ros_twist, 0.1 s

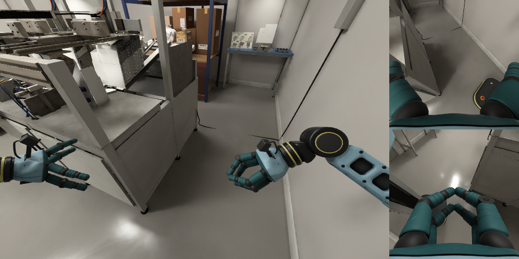R 345 -117 141, -6 79 -61, 100 8 0, 0, tips 19 -5 130, 19 8 130, -19 6 130, -19 -7 130. L 403 353 142, 57 -63 -53, -74 -67 0, 112, tips 19 94 113, 19 -93 114, -19 -93 114, -19 93 114. Base. Head 0 40. Camera 138 -1 496, 77 0 -64, 0 -100 0

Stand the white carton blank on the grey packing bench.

right_twist: {linear: {x: 0.000, y: 0.000, z: 0.000}, angular: {x: 0.00, y: 0.00, z: 0.00}}
right_gripper: {position: 0.000}
right_thumb: {thumb_x: 0.000, thumb_y: 0.000, thumb_z: 0.000}
right_index: {index_x: 0.000, index_y: 0.000, index_z: 0.000}
right_middle: {middle_x: 0.000, middle_y: 0.000, middle_z: 0.000}
right_ring: {ring_x: 0.000, ring_y: 0.000, ring_z: 0.000}
left_twist: {linear: {x: 0.000, y: 0.000, z: 0.000}, angular: {x: 0.00, y: 0.00, z: 0.00}}
left_gripper: {position: 0.112}
left_thumb: {thumb_x: 0.000, thumb_y: 0.000, thumb_z: 0.000}
left_index: {index_x: 0.000, index_y: 0.000, index_z: 0.000}
left_middle: {middle_x: 0.000, middle_y: 0.000, middle_z: 0.000}
left_ring: {ring_x: 0.000, ring_y: 0.000, ring_z: 0.000}
cmd_vel: {linear: {x: 0.148, y: -0.135}, angular: {z: 0.23}}
head: {pan: 0.00, tilt: 0.00}
